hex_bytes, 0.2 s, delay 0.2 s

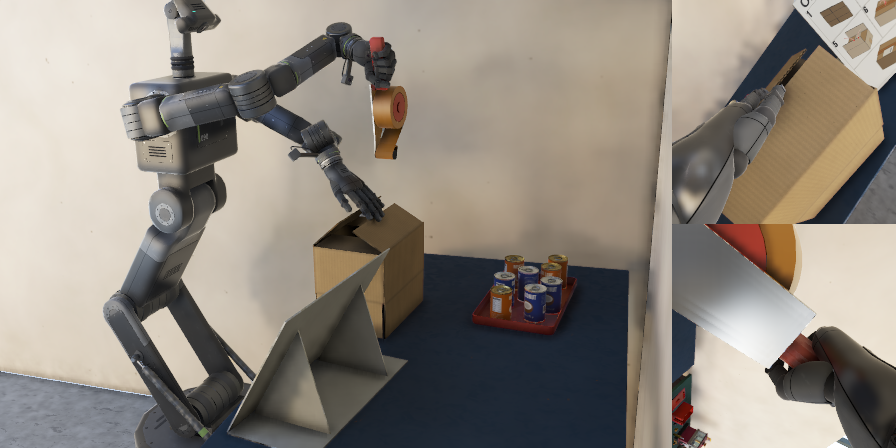R 97 237 1903, -6 32 -94, 100 4 -5, 0, tips 38 65 101, 20 40 66, 6 40 65, -10 35 62, -23 34 59. L 1 586 1913, -1 100 1, -70 -1 71, 31, tips 56 -103 74, 27 -145 95, 4 -154 102, -17 -144 98, -40 -124 84. Base. Camera 1592, -1 30 95, 100 4 0

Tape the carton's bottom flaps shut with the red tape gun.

8EA8677787ED7CC7F9FFF8008008008008008008008008008008008008008008007E87D48D69327F97E6AFC800800800800800800800800800800800800800800800800800800
